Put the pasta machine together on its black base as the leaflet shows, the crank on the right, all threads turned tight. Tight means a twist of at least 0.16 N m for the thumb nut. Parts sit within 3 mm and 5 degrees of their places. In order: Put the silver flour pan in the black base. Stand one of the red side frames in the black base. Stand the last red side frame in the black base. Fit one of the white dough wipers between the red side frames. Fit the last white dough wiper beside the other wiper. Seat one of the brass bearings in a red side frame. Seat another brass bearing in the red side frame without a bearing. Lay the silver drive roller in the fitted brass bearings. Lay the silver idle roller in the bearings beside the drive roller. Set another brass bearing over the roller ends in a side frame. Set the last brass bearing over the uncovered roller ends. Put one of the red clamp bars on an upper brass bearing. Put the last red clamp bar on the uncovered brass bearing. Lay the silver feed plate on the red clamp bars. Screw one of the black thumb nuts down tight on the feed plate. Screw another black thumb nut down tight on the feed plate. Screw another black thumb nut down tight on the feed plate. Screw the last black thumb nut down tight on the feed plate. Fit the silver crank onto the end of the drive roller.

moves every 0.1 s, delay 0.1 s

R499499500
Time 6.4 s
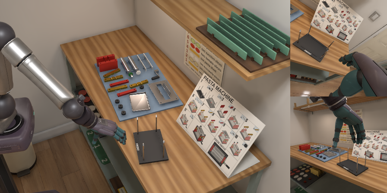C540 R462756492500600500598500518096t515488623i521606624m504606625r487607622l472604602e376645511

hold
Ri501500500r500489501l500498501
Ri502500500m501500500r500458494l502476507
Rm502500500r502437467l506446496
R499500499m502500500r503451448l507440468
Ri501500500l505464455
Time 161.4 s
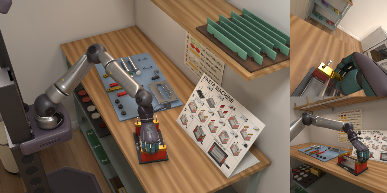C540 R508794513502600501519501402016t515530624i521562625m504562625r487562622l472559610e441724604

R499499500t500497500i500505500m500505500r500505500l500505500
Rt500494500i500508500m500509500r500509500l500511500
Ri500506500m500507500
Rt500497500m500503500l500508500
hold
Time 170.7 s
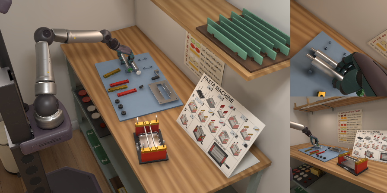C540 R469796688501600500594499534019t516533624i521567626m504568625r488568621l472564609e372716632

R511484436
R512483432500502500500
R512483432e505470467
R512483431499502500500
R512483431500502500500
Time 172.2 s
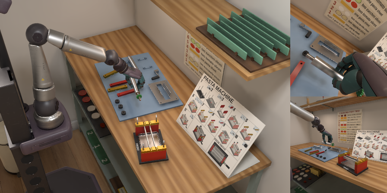C540 R486779605501600500597500526019t516533624i521567626m504568625r488568621l472563609e382687584

R513493430500502500500
R512495430500502500500
R512495430500502500500
R513497430500502500500
R513498430500502500500
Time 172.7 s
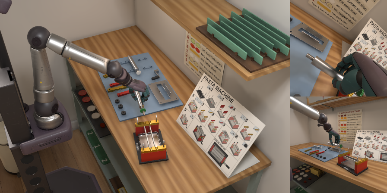C540 R492777577500600500597500523019t516533624i521567626m504568625r488568621l472563609e387686577

R513499430500502500500
R513499429e536507505
R512500429500502500500
R512502430
R511510434499502500500
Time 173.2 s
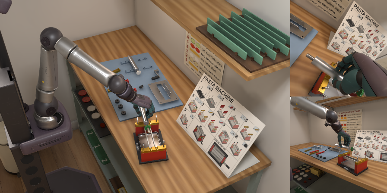C540 R497778548500600500598500521019t516533624i521567626m504567625r488568621l472563609e402689579

R510519441
R507526458
R503528476500501499500
R500520490t500521492r500497499
hold
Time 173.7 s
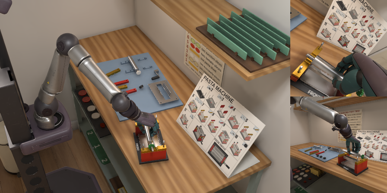C540 R501787532500600500598500519019t515533624i521567626m504567625r487568621l472563609e416694575

R499502500
hold
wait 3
R498499501
hold
hold
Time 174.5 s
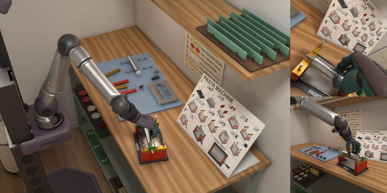C540 R501788532500600500598500519019t515533624i521567626m504567625r487567621l472563609e416694575

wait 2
R499503500
R500508500e508504502
R499512499
R499513499
R499509499
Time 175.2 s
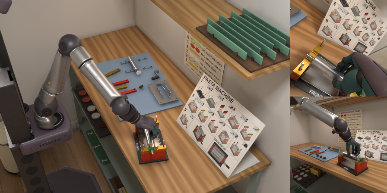C540 R501791532500600500598500519019t515533624i521567626m504567625r487567621l472563609e418695575

R499504500
hold
hold
R499500500t500511497i500492498m500497499r500499500
Rt501500500i500499500m500499500r500499500
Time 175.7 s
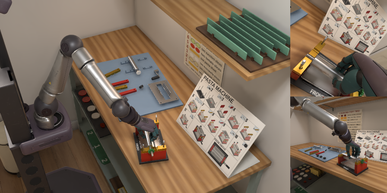C540 R501793532500600500598500519019t515533624i521567626m504567625r487568621l472563609e419696575

Rt500498500i500502500m500502500r500502500l500502500
Rt500496500i500504500m500504500r500505500l500505500
Rt500493500i500505500m500506500r500507500l500509500
R499499500t500492500m500503500r500503500l500508500
Rt500495500i500500499m500499500r500499500
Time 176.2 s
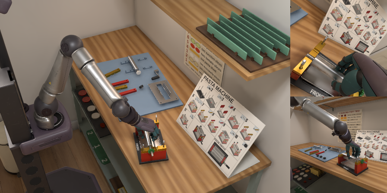C540 R501793532500600500598500519033t515525624i521573626m504573625r487574621l472572609e420696575

Ri500499500m500498500
Ri500499500
hold
R499495499
R499488499
R499476504
R498462511
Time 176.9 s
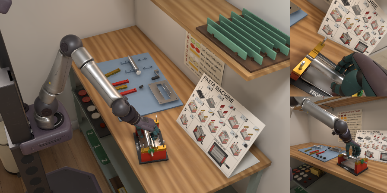C540 R501791532500600499598500519033t515523624i521572625m504571625r487571621l472574609e419695575

R496458527501499500500
R493465544
R492478559500498500500e458487513
R491490568500498500500e460490512
R491496571500498500500
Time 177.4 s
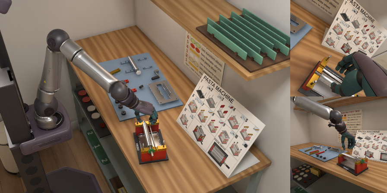C540 R499778550501600500598499521033t515523624i521572625m504571625r487571621l472574609e402689579

R491498572500498500500
R491498571500498500500
R491498571500498500500
R491500571500498500500
R491500571e485501516
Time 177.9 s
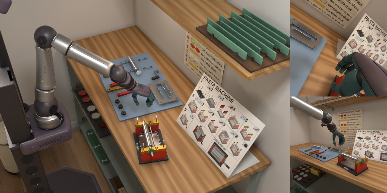C540 R495777580500600500597500523033t515523624i521572625m504571625r487571621l472574609e390687581

R491501571501498500500e488504522
R491502572501498500500
R491502572501498500500
R491503571500498500500
R491504571500498500500
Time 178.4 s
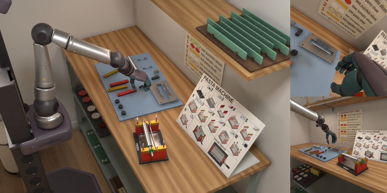C540 R492778607500600500597500526033t515523624i521572625m504571625r487571621l472574609e386689590

R491505570500498500500
R492505570501498500500
R492506570501498500500e492520541
R491507570501498500500
R490508571500498500500
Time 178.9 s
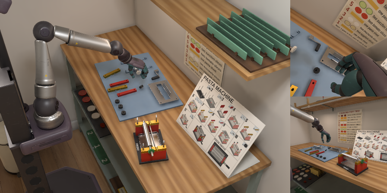C540 R488781636500600500596500528033t515523624i521572625m504571625r487571621l472574609e383695605

R491508570500498500500
R491508570500498500500
R492508570501498500500
R491508570501498500500e498532536
R491508570501498500500e499534535
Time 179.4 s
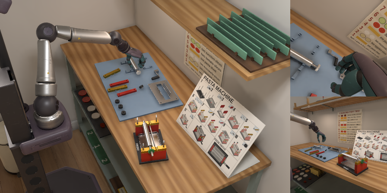C540 R484784669500600500595500531033t515523624i521572625m504571625r487571621l472574609e380708624

R491508570501498500500e501536534
R492514566
R493524561501498500500
R494532547
R496535529
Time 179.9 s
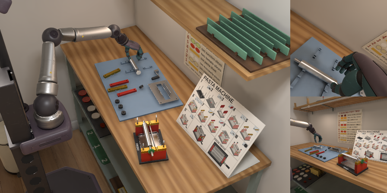C540 R480792696500600500594500534033t515523624i521572625m504571625r487571621l472574609e382723637

R498528512
R499517503
hold
R499501499500500500500
hold
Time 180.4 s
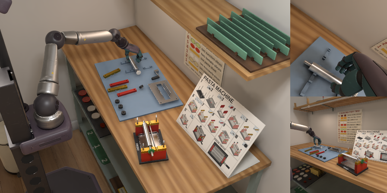C540 R480800699500600500594500534033t515523624i521572625m504571625r487571621l472574609e383727640

hold
R501506498
R502514498
R502520498
R501520498500500499500
R500514498
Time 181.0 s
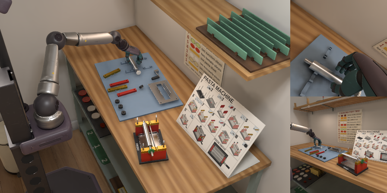C540 R481805699500600500594500534033t515523624i521572625m504571625r487571621l472574609e384729641

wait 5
R500498498
hold
hold
Rt500510500i500489500m500490500r500490500l500494500
Rt500505499i500497499m500498499r500494500
